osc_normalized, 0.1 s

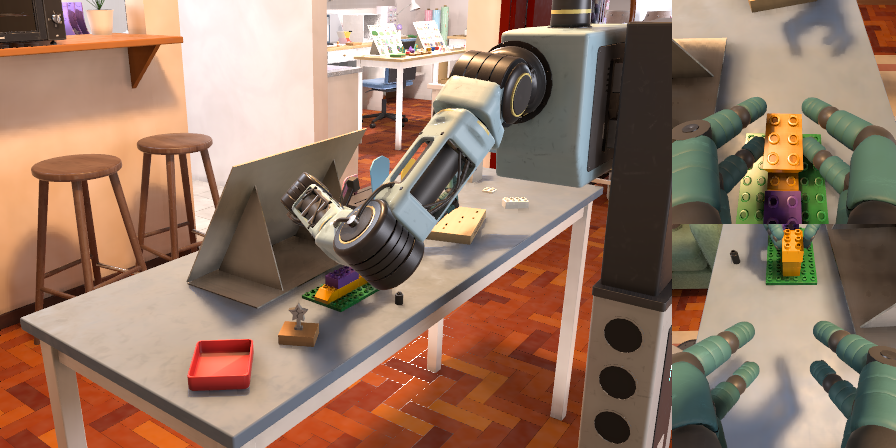R 393 -81 909, 0 78 -63, 100 0 0, 44, tips 19 -30 131, 19 30 131, -19 30 132, -19 -29 131. L 408 110 882, 0 -79 -62, -100 0 0, 26, tips 19 21 131, 19 -21 131, -19 -22 131, -19 21 131. Base. Camera -325 1104 1353, 60 -73 -33, -78 -63 -1

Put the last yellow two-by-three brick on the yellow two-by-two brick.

[0.000, 0.000, 0.000, 0.000, 0.000, 0.000, 0.21, 0.000, 0.000, 0.000, 0.000, 0.000, 0.000, 0.000, 0.000, 0.000, 0.000, 0.000, 0.000, -0.003, -0.003, -0.008, 0.000, 0.000, 0.000, 0.53, 0.000, 0.000, 0.000, 0.000, 0.000, 0.000, 0.000, 0.000, 0.000, 0.000, 0.000, 0.000, 0.000, 0.000, 0.000]
